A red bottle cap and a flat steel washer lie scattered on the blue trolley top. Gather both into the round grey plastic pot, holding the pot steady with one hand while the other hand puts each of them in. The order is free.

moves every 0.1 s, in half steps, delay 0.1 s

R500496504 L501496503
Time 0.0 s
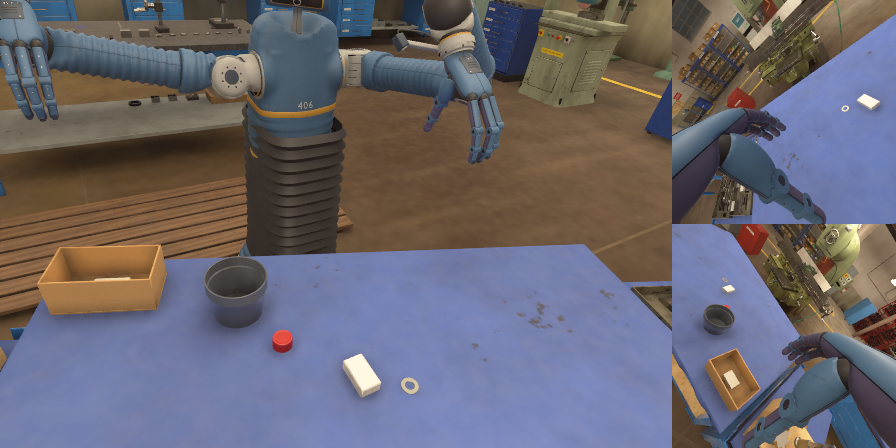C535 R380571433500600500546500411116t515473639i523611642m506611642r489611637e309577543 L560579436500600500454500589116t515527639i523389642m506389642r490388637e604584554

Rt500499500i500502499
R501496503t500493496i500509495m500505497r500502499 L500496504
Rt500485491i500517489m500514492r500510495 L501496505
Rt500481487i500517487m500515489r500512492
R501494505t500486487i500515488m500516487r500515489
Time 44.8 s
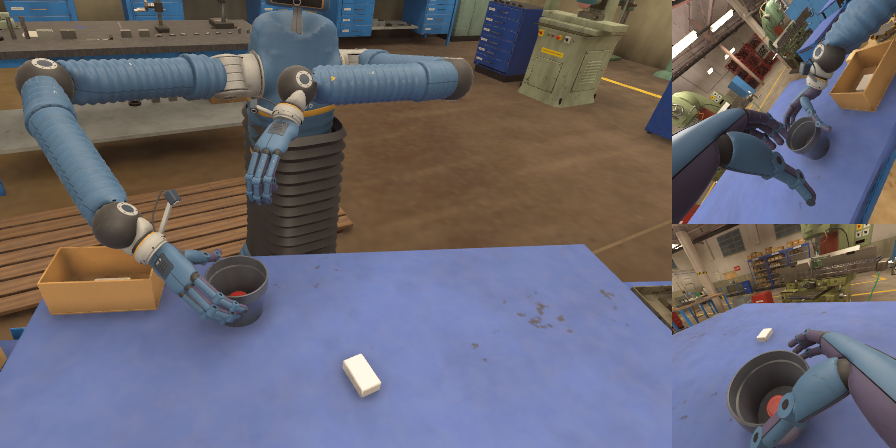C535 R459648405575558532539500408116t515451622i523629630m506626632r490620632e337588504 L472618446494598479527522594080t515506641i523412643m506411642r490411638e587578545

R466444487r500509494 L507490523
R455434485
R450422482
R449412481t500500501
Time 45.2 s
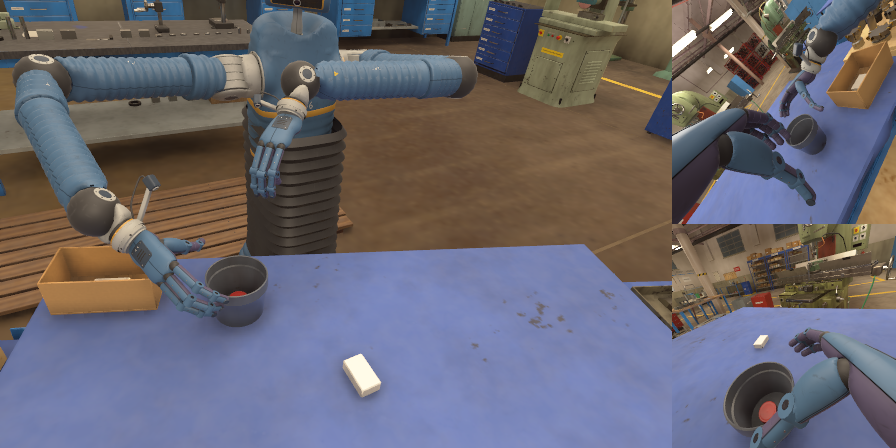C535 R451637402575557532539500408116t515451622i523629630m506629630r490630625e334587506 L473618450494598480527521594080t515506641i523412643m506411642r490411638e590577547

R450406482
R454406484t500501501
R460412485t500501501
R465422488t500502502
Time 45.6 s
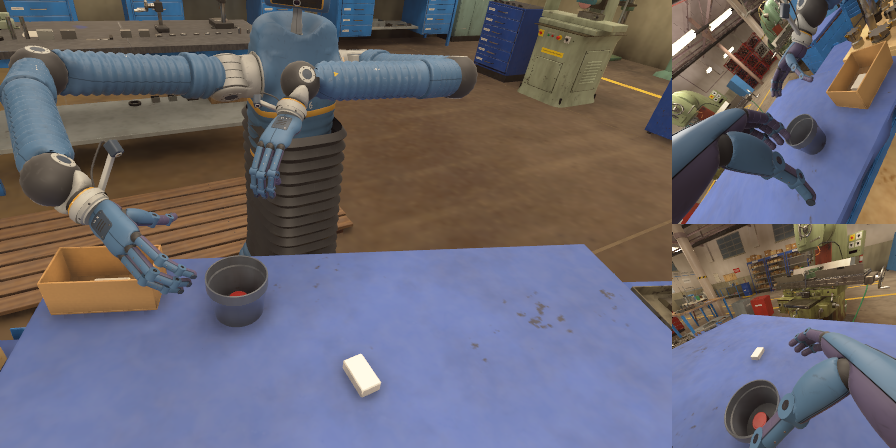C535 R441619397575558532539500408116t515451623i523629630m506629630r490630625e332583509 L473618450494598480527521594080t515506641i523412643m506411642r490411638e590578547

R473438491t500502503
R480452495t500502503
R489472498
hold
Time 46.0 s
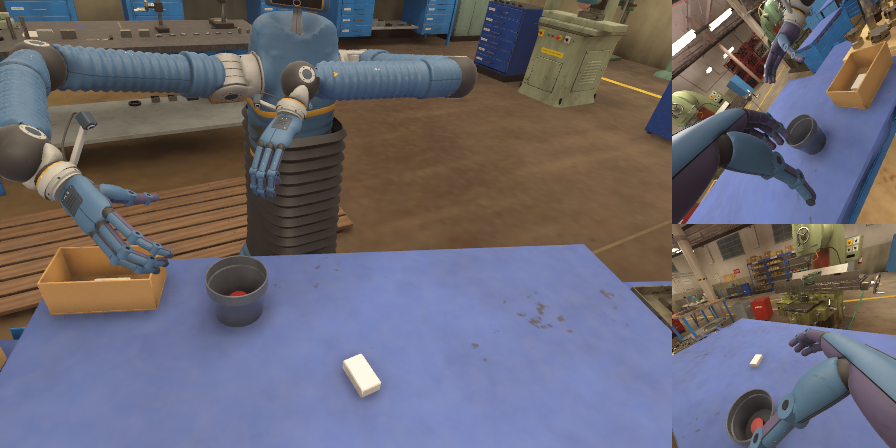C535 R435608395575558532539500408116t515454627i523629630m506629630r490630625e332580510 L473618450494598480527521594080t515506641i523412643m506411642r490411638e590578547

hold
hold
hold
hold
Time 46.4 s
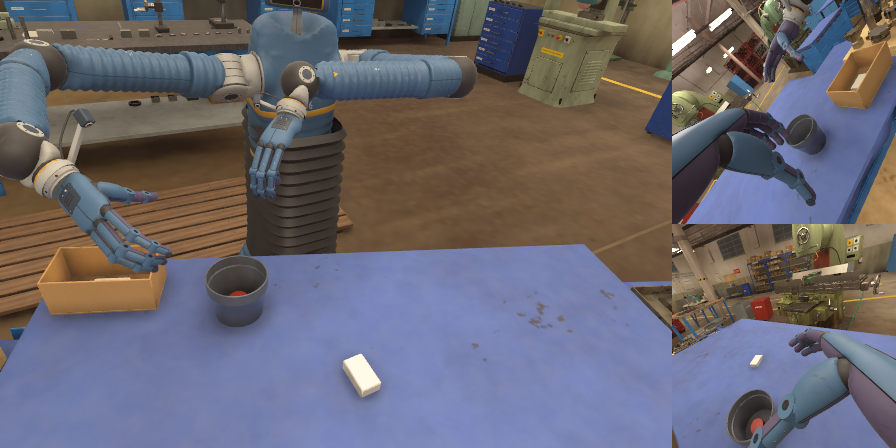C535 R435607395575558532539500408116t515455627i523629630m506629630r490630625e332579510 L473618450494598480527521594080t515506641i523412643m506411642r490411638e590578547

hold
hold
hold
hold
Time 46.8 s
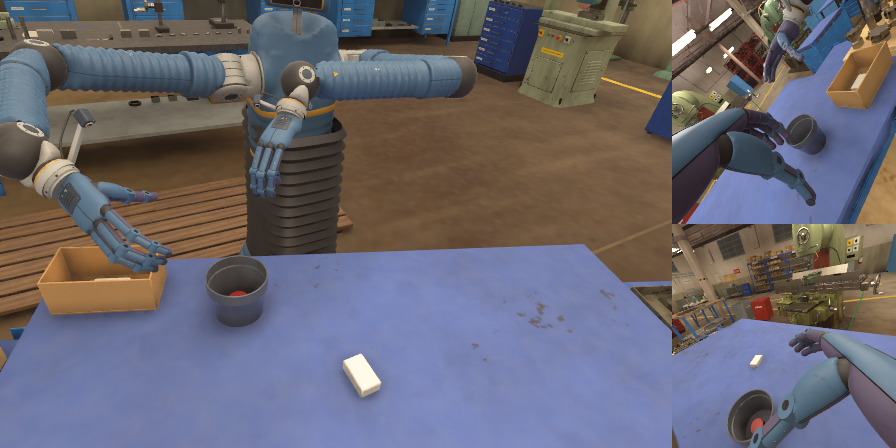C535 R435607395575558532539500408116t515455627i523629630m506629630r490630625e332579510 L473618450494598480527521594080t515506641i523412643m506411642r490411638e590578547

done
